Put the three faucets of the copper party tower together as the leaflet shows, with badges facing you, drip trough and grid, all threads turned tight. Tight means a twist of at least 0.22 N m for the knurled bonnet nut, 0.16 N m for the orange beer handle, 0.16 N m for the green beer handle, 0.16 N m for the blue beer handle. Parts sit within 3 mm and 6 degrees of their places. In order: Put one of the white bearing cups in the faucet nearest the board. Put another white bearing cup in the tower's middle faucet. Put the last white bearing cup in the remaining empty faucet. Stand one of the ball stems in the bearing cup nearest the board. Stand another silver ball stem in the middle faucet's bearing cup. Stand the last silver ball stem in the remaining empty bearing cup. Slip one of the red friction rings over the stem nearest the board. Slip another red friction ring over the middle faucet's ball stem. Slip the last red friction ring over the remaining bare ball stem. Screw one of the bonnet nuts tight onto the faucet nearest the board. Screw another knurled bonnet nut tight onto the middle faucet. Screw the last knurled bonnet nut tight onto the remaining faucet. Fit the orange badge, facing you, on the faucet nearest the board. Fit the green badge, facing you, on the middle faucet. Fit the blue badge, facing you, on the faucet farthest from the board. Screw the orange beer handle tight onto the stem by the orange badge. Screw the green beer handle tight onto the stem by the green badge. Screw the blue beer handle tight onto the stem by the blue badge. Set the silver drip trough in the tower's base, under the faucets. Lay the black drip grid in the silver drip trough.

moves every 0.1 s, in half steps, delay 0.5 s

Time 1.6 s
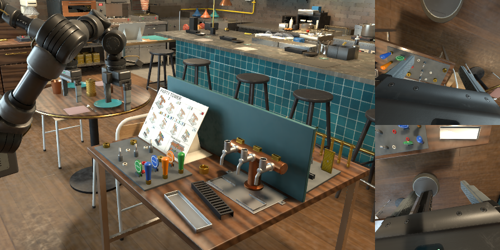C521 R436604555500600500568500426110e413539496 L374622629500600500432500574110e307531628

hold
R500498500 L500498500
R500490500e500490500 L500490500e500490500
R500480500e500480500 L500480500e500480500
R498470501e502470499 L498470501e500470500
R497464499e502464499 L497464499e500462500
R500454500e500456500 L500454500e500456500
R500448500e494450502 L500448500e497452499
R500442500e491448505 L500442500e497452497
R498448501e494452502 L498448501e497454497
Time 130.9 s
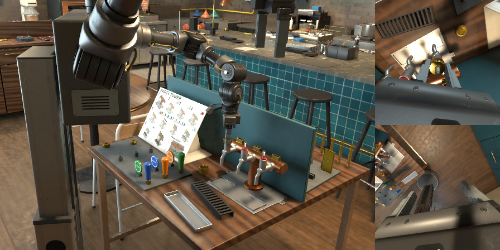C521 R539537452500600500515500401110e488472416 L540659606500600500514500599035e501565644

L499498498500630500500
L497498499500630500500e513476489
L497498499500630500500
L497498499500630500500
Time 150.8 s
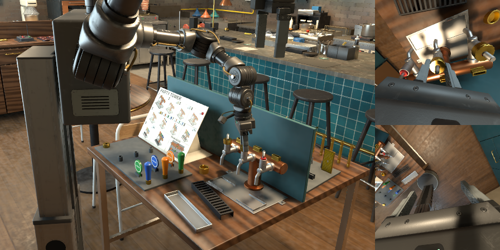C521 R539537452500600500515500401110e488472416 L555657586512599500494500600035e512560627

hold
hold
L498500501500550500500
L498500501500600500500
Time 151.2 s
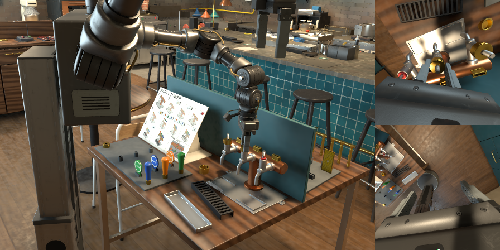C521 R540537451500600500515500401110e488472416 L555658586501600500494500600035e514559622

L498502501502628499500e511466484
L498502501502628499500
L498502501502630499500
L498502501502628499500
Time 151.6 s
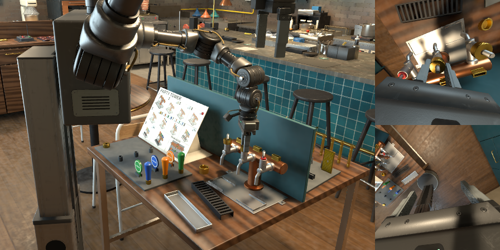C521 R540537452500600500515500401110e488472416 L555658586501600500495500600035e515559621

L498502501502630499500e503486491
L498502501502628499500e503498495
L500502500502628499500e503502495
L500502500502628499500e499500496
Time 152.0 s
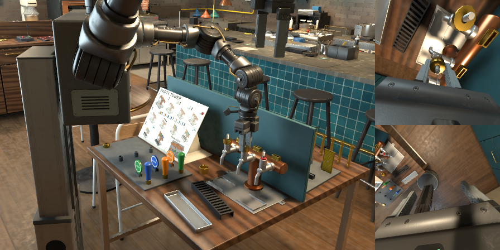C521 R539537452500600500515500401110e488472416 L555658586500600499572500569035e516554619

L500502500502630499500e501500496
L500502500502630499500e501502497
L500502500500630500500e499506503
L500502500500630500500
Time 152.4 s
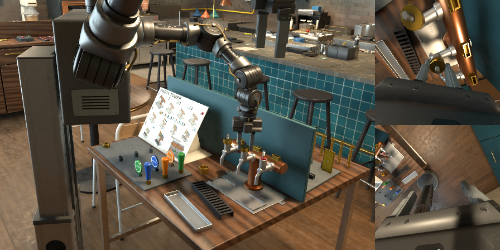C521 R540537451500600500515500401110e488472416 L555658586500600500599500487035e517551618

L500502500500630500500e501498497
L500502500500632500500e500502500
L500502500500630500500e497508505
L500502500500630500500e499504503
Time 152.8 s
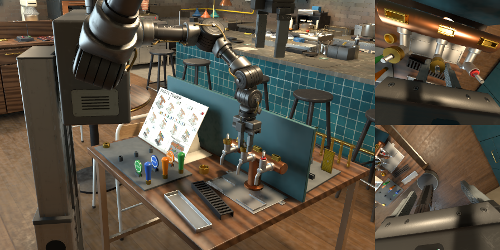C521 R539537452500600500515500401110e488472416 L555658586500600500552500415035e517551617

L500502500500630500500e500502500
L500502500500628500500e500502500
L500502500500630500500e503500497
L500502500500622500510e503500497
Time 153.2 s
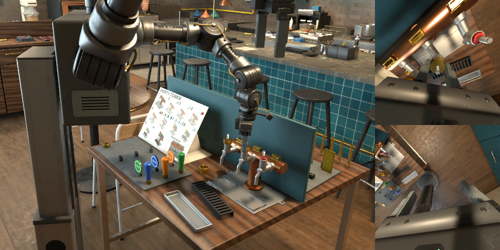C521 R539537452500600500515500401110e488472416 L555658586500600500466500406035e517550617

L499502498500582500507
hold
L500500500
L501498502500492500500
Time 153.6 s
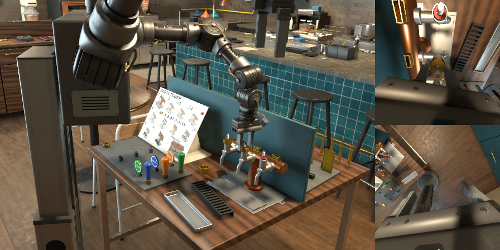C521 R539537452500600500515500401110e488472416 L555658586500600500406500467035e517551617

L501498502500450500500
L500500500500404500500
L500500500500376500500
L500500500500372500500
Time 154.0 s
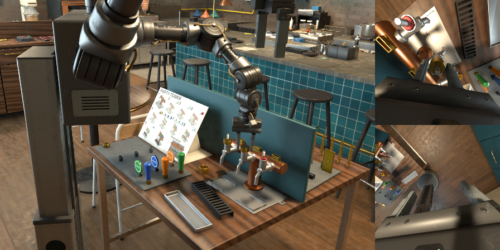C521 R539537452500600500515500401110e488472416 L555658586500600500401500514042e517550617

L498500501500370500500
L500500500500370500500
L500500500500372500500
L500500500500372500500
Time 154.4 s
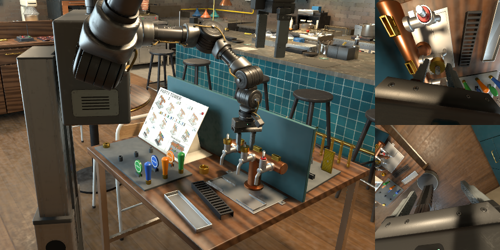C521 R539537452500600500515500401110e488472416 L555658586500600500404500471042e517552618

L499500498500370500500
L500500500500370500500
L500502500500370500500e496514501
L500500500500370500500e501506497
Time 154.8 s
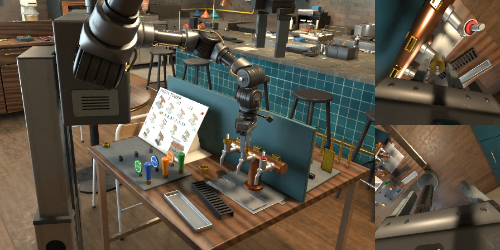C521 R540537452500600500515500401110e488472416 L555658586500600500453500412042e515559621

L499498498500372500500e503496497
L499500498500372500500
L500500500500370500500e500498500
L501500502500370500500e500500500
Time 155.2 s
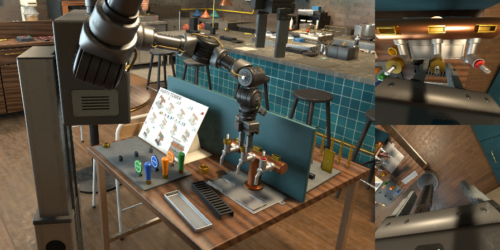C521 R539537452500600500515500401110e488472416 L555658586500600500538500408042e513565622

L501498502500372500500e502496499
L498500501500372500500e500500500
L500500500500372500500e498502501
L500500500500370500500e498500501
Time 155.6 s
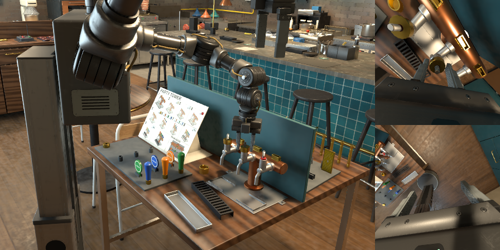C521 R539537452500600500515500401110e488472416 L555658586500600500599500483042e513566622

L500500500500372500500e501498497
L500500500500378500481e500494500
L500500500500420500500
hold
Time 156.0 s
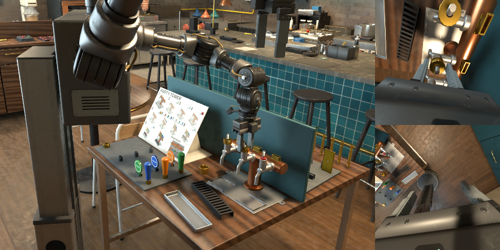C521 R540537452500600500515500401110e488472416 L555658586500600500575500566042e513566622

hold
L500498500500508500500
L500498500500550500500
L500498500500596500500
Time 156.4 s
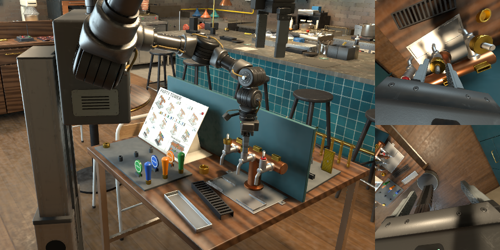C521 R540537452500600500515500401110e488472416 L555658586500600500500500600041e513566622

L500500500500622500500e507472496
L500500500500628500500
L500500500500630500500
L500500500500630500500e509468491
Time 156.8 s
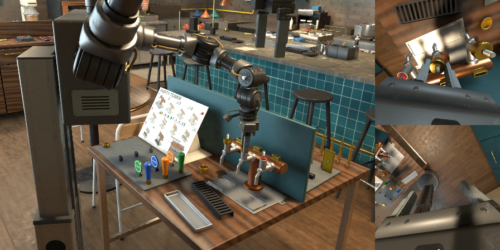C521 R540537452500600500515500401110e488472416 L555658586500600500498500600034e513566622

L500500500500628500500
L500500500500628500500
L500500500500630500500
L500500500500630500500
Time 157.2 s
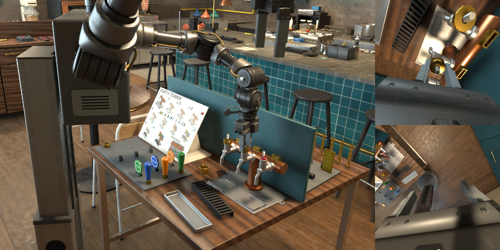C521 R539537452500600500515500401110e488472416 L555658586500600500573500569034e514561621

L500498500502630499500
L500498500502630499500e504488492
L500498500502630499500
L500498500500628500500e501496497
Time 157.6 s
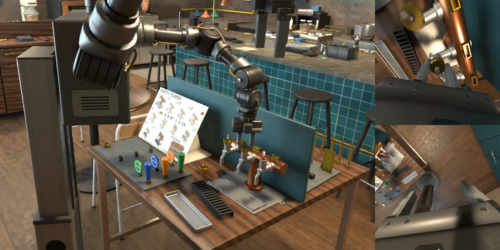C521 R539537452500600500515500401110e488472416 L555658586500600500599500487034e516555620

L500498500500630500500e500502500
L500498500502628499500e501508502
L500498500502630499500e500502500
L500498500500628500500e503498497
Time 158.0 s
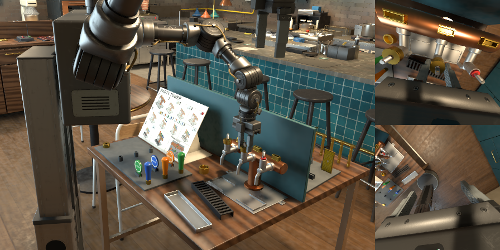C521 R540537452500600500515500401110e488472416 L555658586500600500561500421034e517551617

L500498500500630500500e501498497
L500498500500630500500e500502500
L500498500500630500500e500500500
L500498500500620500510e500500500
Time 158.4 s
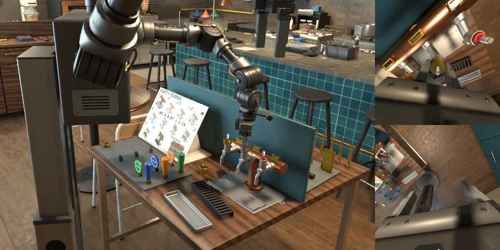C521 R540537452500600500515500401110e488472416 L555658586500600500466500406034e517551617

L500498500500578500507
L500498500500534500500
hold
hold
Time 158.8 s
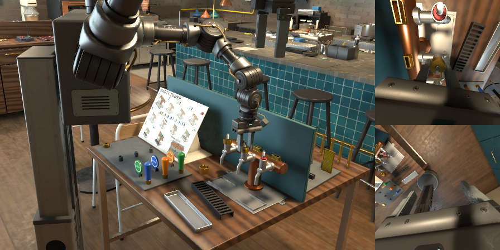C521 R540537452500600500515500401110e488472416 L555658586500600500405500468034e517551617

hold
L498502501500450500500
L498502501500400500500
L498500501500372500500
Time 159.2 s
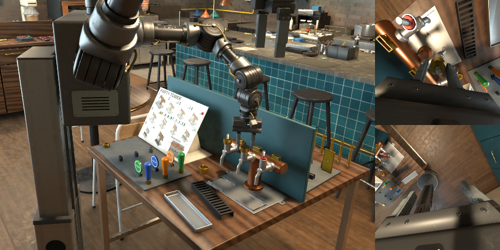C521 R539537452500600500515500401110e488473416 L555658586500600500401500514041e517551617

L500498500500372500500
L500500500500372500500
L500502500500370500500
L500500500502372499500
L500500500502370499500
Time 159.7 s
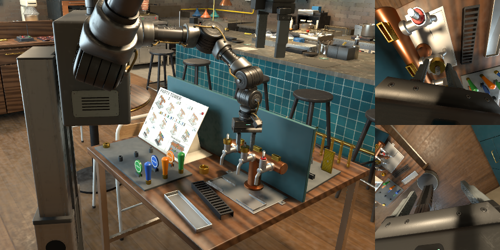C521 R540537452500600500515500401110e488473416 L555658586500600500402500482041e516553618

L499500498500370500500
L500500500500372500500
L500500500500372500500e494512502
L500500500500370500500e496504501
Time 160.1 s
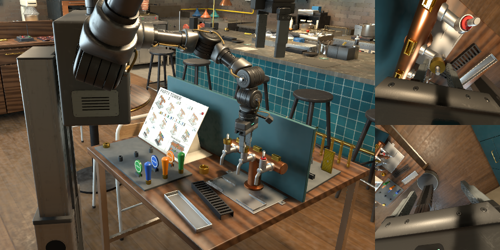C521 R540537452500600500515500401110e488473416 L555658586500600500452500412041e515560621

L500498500500370500500e500496500
L499500498500370500500e500500500
L500500500500372500500e500498500
L500500500500372500500e500498500
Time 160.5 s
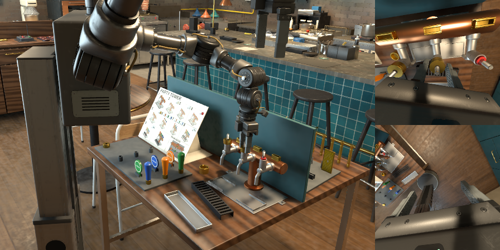C521 R540537452500600500515500401110e488473416 L555658586500600500538500408041e513566622

L501500502500372500500e500500500
L500500500500370500500e500498500
L500498500500370500500e500498500
L500498500500370500500e500500500
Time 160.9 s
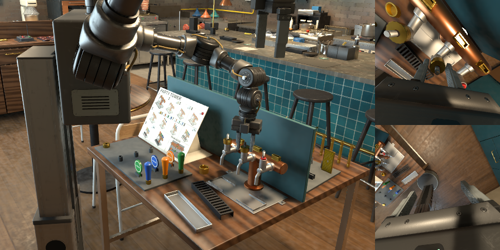C521 R540537452500600500515500401110e488472416 L555658586500600500596500472041e513566622

L500500500500370500500e498502501
L498500501500380500482e500500500
L498500501500420500500
L500500500500466500500
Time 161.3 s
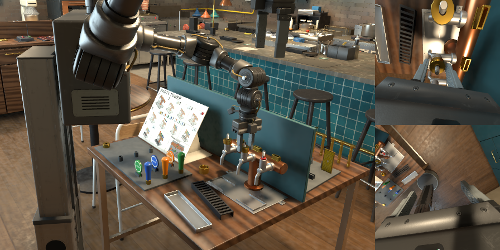C521 R540537452500600500515500401110e488472416 L555658586500600500582500557041e513566622

L500500500
hold
hold
L500500500500510500500
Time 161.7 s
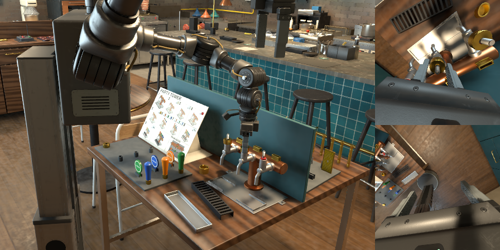C521 R540537452500600500515500401110e488472416 L555658586500600500508500600041e513566622

L500500500500550500500
L500500500500596500500
L500500500500622500500
L500500500500630500500e510468492
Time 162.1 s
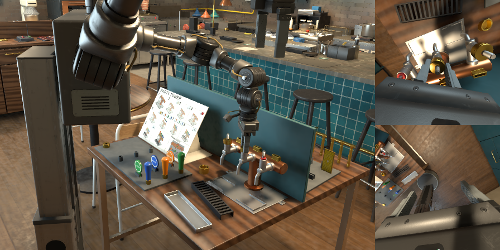C521 R539537452500600500515500401110e488472416 L555658586500600500493500600034e513567622

L500500500500630500500
L500500500500630500500
L500500500500628500500
L500500500500628500500e512468485
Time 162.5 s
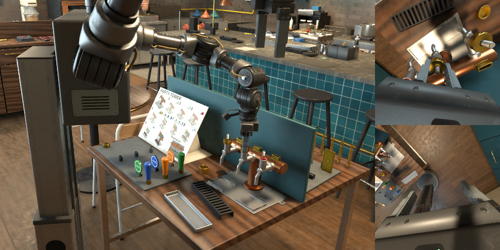C521 R539537452500600500515500401110e488472416 L555658586500600500525500597034e513565622

L500500500500628500500
L500500500500630500500
L500500500502628499500
L500500500502630499500e503480489
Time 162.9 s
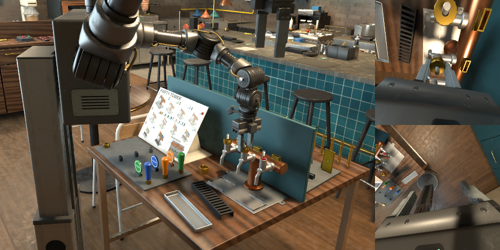C521 R539537452500600500515500401110e488472416 L555658586500600500591500541034e515559621

L500500500502630499500e503496495
L500500500502630499500e502506499
L500500500502628499500e500506500
L500500500502628499500
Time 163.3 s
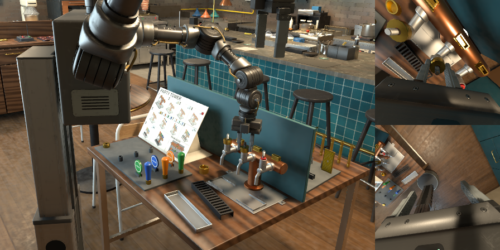C521 R539537452500600500515500401110e488472416 L555658586500600500590500455034e516553618

L500500500502630499500e501496496
L500500500502630499500e500504500
L500500500500630500500e499506503
L500500500500630500500e499498498
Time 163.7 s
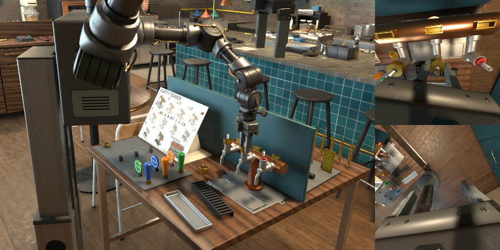C521 R540537452500600500515500401110e488473416 L555658586500600500521500402034e517551617

L500500500500628500500e499498498
L500500500500620500510e501498497
L500500500500580500507
hold
